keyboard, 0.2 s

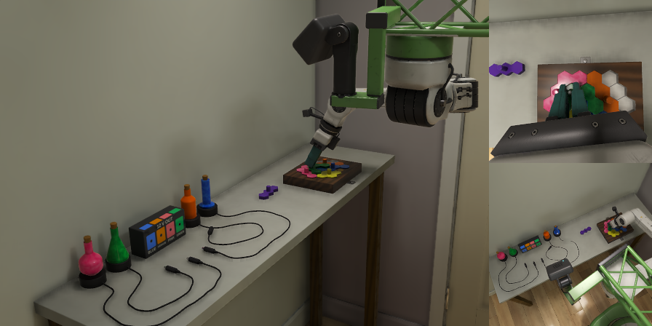R 189 623 1739, -41 89 19, 42 0 91, 12. Base. Camera 1484, -1 34 94, 100 4 0

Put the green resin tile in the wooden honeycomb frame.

> f4 x12
